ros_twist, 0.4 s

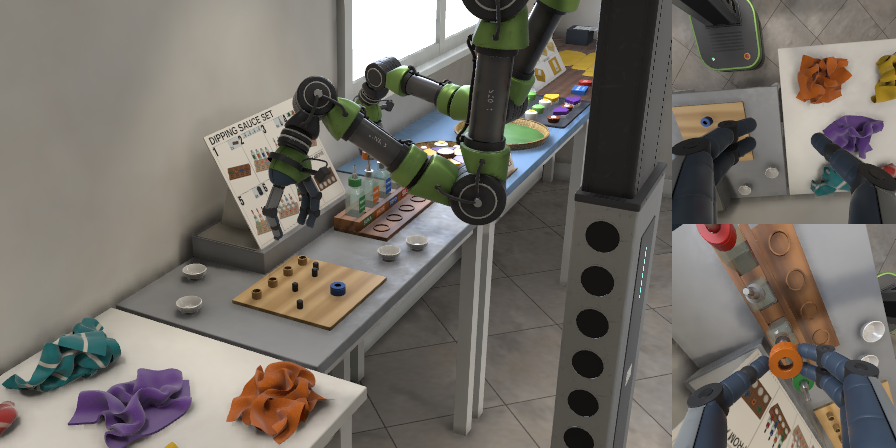R 620 -341 194, -4 2 -100, -93 37 4, 28, tips 0 -22 145, 12 23 146, -12 22 146. L 388 399 313, 0 0 -100, 17 99 0, 59, tips 0 38 145, 12 -38 146, -12 -38 146. Base. Camera -435 1652 968, 46 -79 -40, -87 -50 -1

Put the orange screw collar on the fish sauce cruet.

right_twist: {linear: {x: 0.000, y: 0.000, z: -0.075}, angular: {x: 0.00, y: 0.00, z: 0.00}}
right_gripper: {position: 0.013}
right_thumb: {thumb_x: 0.000, thumb_y: 0.000, thumb_z: 0.000}
right_index: {index_x: 0.000, index_y: 0.000, index_z: 0.000}
right_middle: {middle_x: 0.000, middle_y: 0.000, middle_z: 0.000}
left_twist: {linear: {x: 0.000, y: 0.000, z: 0.000}, angular: {x: 0.00, y: 0.00, z: 0.00}}
left_gripper: {position: 0.059}
left_thumb: {thumb_x: 0.000, thumb_y: 0.000, thumb_z: 0.000}
left_index: {index_x: 0.000, index_y: 0.000, index_z: 0.000}
left_middle: {middle_x: 0.000, middle_y: 0.000, middle_z: 0.000}
cmd_vel: {linear: {x: 0.000, y: 0.000}, angular: {z: 0.000}}
